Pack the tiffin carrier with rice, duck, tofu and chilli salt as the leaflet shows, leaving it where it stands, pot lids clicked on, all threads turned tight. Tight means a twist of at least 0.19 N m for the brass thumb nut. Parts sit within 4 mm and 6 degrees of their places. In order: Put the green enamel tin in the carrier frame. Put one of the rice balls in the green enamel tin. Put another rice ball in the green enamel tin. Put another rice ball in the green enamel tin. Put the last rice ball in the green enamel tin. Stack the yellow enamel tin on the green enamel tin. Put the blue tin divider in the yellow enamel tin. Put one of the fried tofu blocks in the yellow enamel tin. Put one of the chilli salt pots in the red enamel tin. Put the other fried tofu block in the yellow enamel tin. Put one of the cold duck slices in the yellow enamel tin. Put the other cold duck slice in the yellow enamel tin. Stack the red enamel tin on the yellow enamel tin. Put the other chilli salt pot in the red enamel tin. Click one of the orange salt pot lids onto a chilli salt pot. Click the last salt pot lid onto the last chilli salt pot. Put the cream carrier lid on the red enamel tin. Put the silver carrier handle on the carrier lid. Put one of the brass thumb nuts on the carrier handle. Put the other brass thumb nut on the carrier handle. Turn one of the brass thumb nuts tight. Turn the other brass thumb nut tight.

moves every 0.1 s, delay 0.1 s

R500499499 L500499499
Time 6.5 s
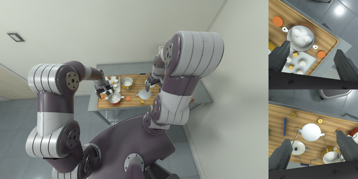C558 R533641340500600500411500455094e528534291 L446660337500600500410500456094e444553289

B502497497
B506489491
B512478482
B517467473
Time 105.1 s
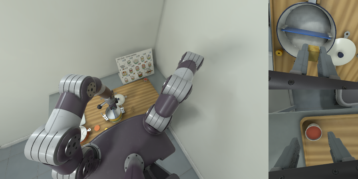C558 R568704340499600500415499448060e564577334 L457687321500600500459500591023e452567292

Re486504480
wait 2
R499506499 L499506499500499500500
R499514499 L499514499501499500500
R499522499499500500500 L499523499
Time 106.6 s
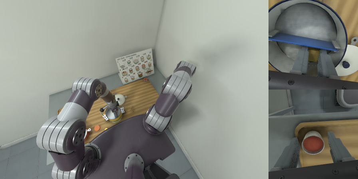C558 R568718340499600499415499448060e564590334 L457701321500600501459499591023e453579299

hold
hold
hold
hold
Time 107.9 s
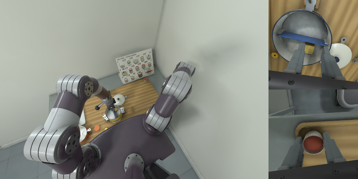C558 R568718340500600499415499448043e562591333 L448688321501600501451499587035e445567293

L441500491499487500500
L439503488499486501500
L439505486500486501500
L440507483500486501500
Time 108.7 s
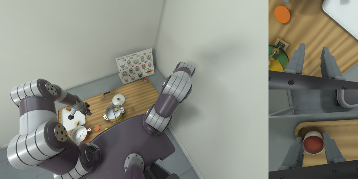C558 R568718340500600499415499447043e563591333 L398692309501600501421500561035e411571286

L444513473500486501500
L447514472499486502500
L455515473499487502500
L464516476500490501500
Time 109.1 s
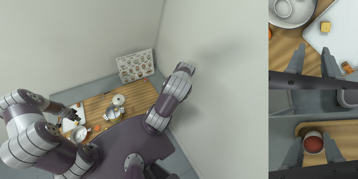C558 R568718340500600499415499448043e564591333 L377698299501600500410500544035e396578279

L476514483500493501500
L487511490500495501500
L495506496
L499502499
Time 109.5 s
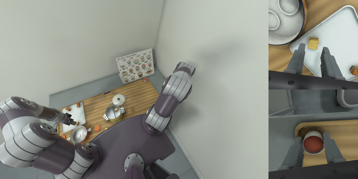C558 R568718340500600499415499448043e564591333 L370703294501600501407500537035e391582277

hold
hold
L500506499
L500513499499500501500
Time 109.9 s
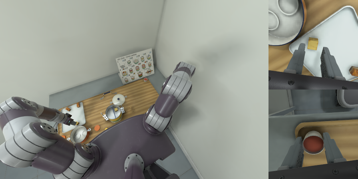C558 R568718340500600499415499448043e563591333 L370704294500600501407500537035e391583277

L500521499
L500524499
L500521499
L500513499
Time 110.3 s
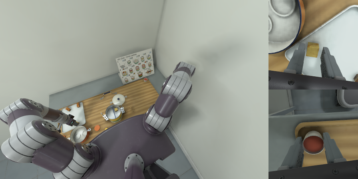C558 R568718340500600499415499447043e563591333 L370714294500600499407500537035e389592279

L500507499
L500503499
hold
hold
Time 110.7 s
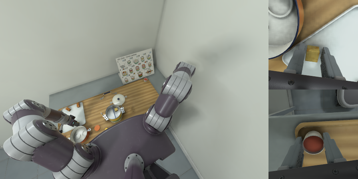C558 R568718340500600499415499448043e563591333 L370716294499600500407499537035e388594279

L500499499500500500497
L500499499500500500496
hold
L500500499500500500497
hold
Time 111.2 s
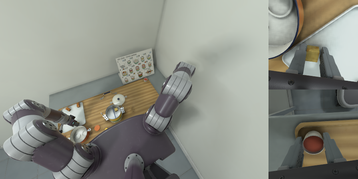C558 R568718340500600499415499447043e563591333 L370716294499600500407499537028e388594279

L500499499500500500497
hold
L501499499500500500497
hold
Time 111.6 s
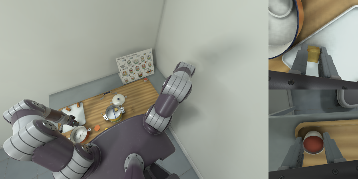C558 R568718340500600499415499447043e563591333 L370716294499600499407499537025e389593279

L500500499
hold
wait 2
L500498499
L501491500501501500500
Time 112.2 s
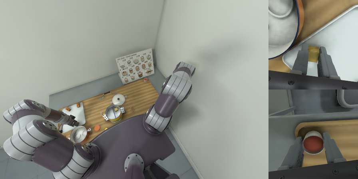C558 R568718340500600499415499448043e563591333 L370716294499600499407500537023e388593279

L503480502501502500500
L509467509501506500500
L518457517501509499500
L528456523500511499500
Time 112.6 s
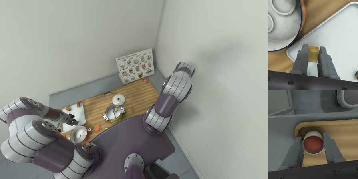C558 R568718340500600499415499448043e564591333 L373705297499600501410499543023e394582280

L537460526500511499500
L543465526500512499500
L546469525500512499500
L550472522500511499500
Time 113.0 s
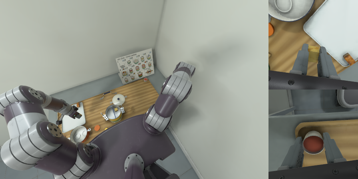C558 R568718340500600499415499447043e563591333 L388689308499600501418499557023e409568284

L553474518500511499500
L556477514500512499500
L557480511500512499500
L559483508500512499500
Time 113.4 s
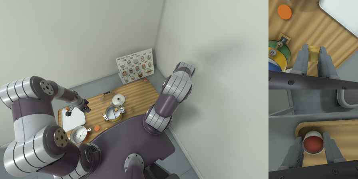C558 R568718340500600499415499448043e563591333 L411679315499600501429498570023e426560284

L561486504500512498500
L561490500500511498500
L561495497500511498500
L560504492500512498500
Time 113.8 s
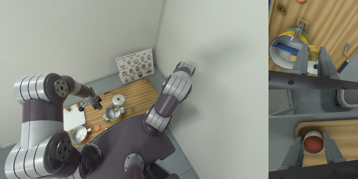C558 R568718340500600499415499448043e563591333 L437674317499600501441499581023e441556283

L557512490500512499500
L545522490500510499500
L531528491500508498500
L516525493500506498500
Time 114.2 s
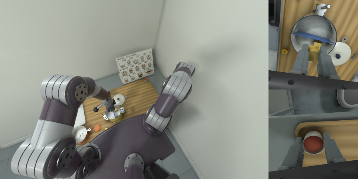C558 R568718340500600499415499448043e562591333 L458681313499600501455499589023e453561287

L506517496500504499500
L501509498
hold
hold
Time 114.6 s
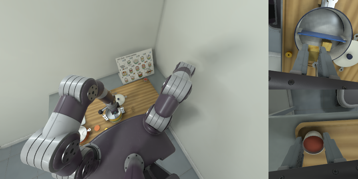C558 R568718340500600499415499447043e563591333 L461687312500600500459499591023e455565289

hold
L500506499
L500515499
L500523499
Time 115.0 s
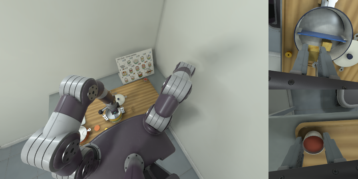C558 R568718340500600499415499447043e563591333 L461689312500600500459500591023e455567291

L500526499
L499523499
L499517499
L500509499
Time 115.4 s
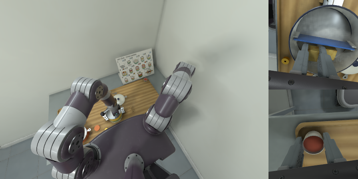C558 R568718340500600499415499447043e563591332 L461699312500600500459500591023e456576295

L500504498500500501505
hold
hold
hold
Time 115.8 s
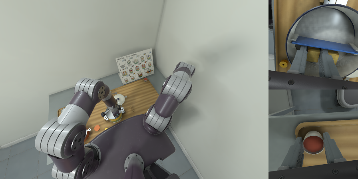C558 R568718340500600499415499447043e563591333 L461701312499600500459500591028e457577296

hold
hold
L499490499
L500481499500500499500
L500475500
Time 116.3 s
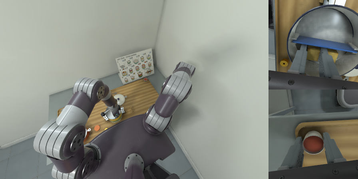C558 R568718340500600499415499447043e563591332 L461697312500600500459500591028e456573294

L497473500501499499500
L489478502500495500500
L479486505500490500508
L463492510500484500500
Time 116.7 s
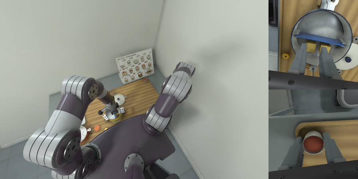C558 R568718340500600499415499447043e563591333 L456688314500600501453499588029e452566291

L449496513500479500500
L442499515500476500500
L441502515500475501500
L440503515500475501500
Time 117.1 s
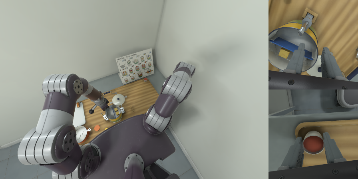C558 R568718340500600499415499447043e563591333 L434688320501600501426500568036e436567293

L440504515500476501500
L440505515500475501500
L439507515500475501500
L439507515500475502500
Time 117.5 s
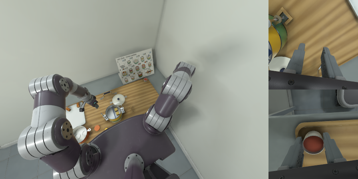C558 R568718340500600499415499447043e563591333 L409690327501600500407501537036e420573295

L440508515500475502500
L440509515500475501500
L441509515501475501500
L441511515501475502500
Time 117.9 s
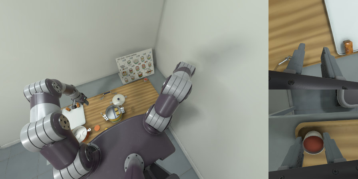C558 R568718339500600499415499447043e563591332 L384694334501600500400501501036e406583296

L443513514500476502500
L449514512500479501500
L458514510501482501500
L472514507501487501500
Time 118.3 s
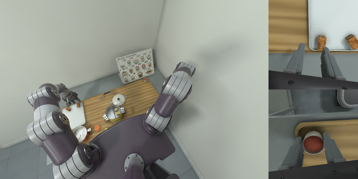C558 R568718339500600499415499447043e564591332 L363699340500600500405500470036e396599297

L486511503501492501500
L495506500501496501500
hold
L500500499500500501500
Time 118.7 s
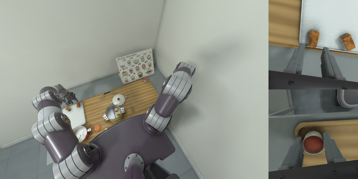C558 R568718339500600499415499448043e564591332 L359702341500600501407500463036e394604297

hold
hold
L500506500
L500514500
